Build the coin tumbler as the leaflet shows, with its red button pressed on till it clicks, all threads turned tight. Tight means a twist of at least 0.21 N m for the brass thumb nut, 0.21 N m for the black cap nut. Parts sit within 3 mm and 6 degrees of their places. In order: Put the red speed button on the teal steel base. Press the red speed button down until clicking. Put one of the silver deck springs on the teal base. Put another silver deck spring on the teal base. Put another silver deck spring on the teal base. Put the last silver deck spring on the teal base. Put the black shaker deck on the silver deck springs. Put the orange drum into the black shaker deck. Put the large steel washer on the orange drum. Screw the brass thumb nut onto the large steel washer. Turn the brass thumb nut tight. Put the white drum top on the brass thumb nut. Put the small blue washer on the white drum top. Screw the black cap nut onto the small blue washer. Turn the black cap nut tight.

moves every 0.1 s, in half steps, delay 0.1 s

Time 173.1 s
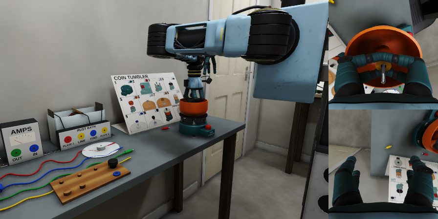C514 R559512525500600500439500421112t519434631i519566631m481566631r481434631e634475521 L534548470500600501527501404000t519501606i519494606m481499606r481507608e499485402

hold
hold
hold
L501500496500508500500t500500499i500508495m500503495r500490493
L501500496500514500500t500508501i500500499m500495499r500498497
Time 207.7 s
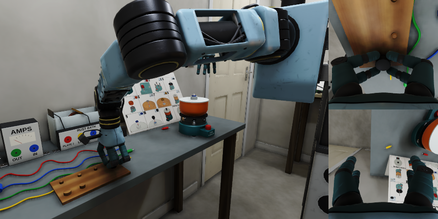C514 R559512525500600500439500421112t519434631i519566631m481566631r481434631e634474521 L460579385500600500438500579008t519511609i519487609m481488609r481514609e496493325

Lt500494495i500510492m500510492r500490492
Lt500493495i500510492m500510492r500490492
Lt500496497i500506495m500507495r500494495
Lt500497499i500504498m500504498r500496498
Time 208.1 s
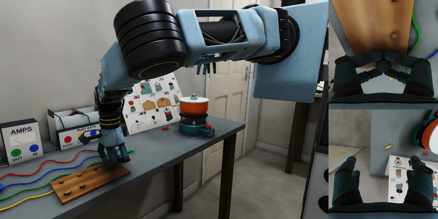C514 R559512525500600500439500421112t519434631i519566631m481566631r481434631e634474521 L460579385500600500438500579000t519508606i519493606m481493605r481508606e496493325

L502486500t500499500i500502500m500502500r500498500
L505464503500498500500t500499501i500501501m500501501r500499501
L520446519500488500500t500500501m500500501r500499501
L545438547500474500500i500501500r500500501
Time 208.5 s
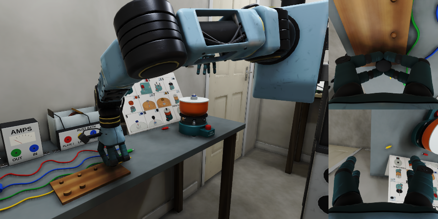C514 R559512525500600500439500421112t519434631i519566631m481566631r481434631e634474521 L460576386500600500438500578000t519508608i519492607m481492607r481509607e496492324

L568440573500460500500i500501500e484486525
L582444590500452500500
L589446596500448500500i500501500m500500501
L591448597500446498500t500501500i500499500
